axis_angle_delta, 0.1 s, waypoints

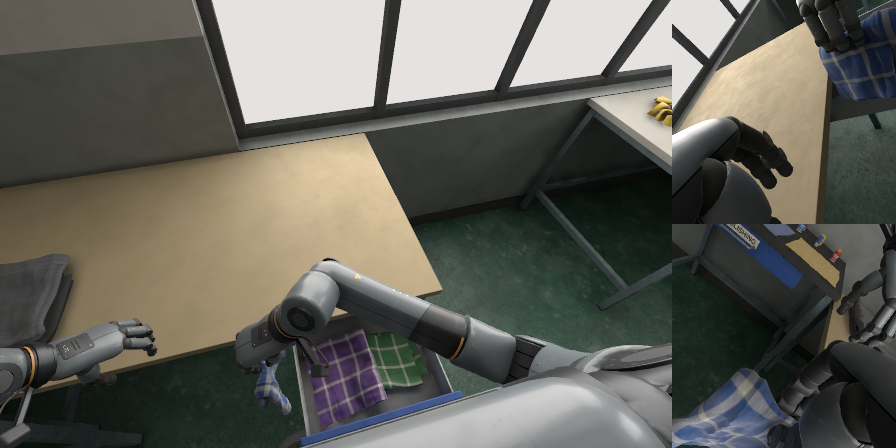R 315 78 868, 1 0 -100, 1 100 0, 0, tips 17 41 122, 24 57 124, 6 57 124, -13 52 121. L 372 327 886, 0 1 -100, -57 82 1, 57, tips 17 -10 124, 27 -84 125, 6 -84 124, -16 -84 121. Base. Head -14 52. Camera 145 -18 1502, 59 -15 -80, -24 -97 0

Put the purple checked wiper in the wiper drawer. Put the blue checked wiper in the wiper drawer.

right position: -1.1 0.9 -5.8; rotation: 1.00 -0.04 0.01 3.2; thumb: 0.3 2.2 -1.0; index: -0.1 -1.5 -0.6; middle: 0.0 -0.7 -0.3; ring: 0.0 0.0 0.0
left position: 0.0 0.0 0.0; gripper: 5.7; thumb: 0.0 0.0 0.0; index: 0.0 0.1 0.0; middle: 0.0 0.1 0.0; ring: 0.0 0.1 0.0
base: 0.0 0.0 0.0
head: 0.8 -0.3
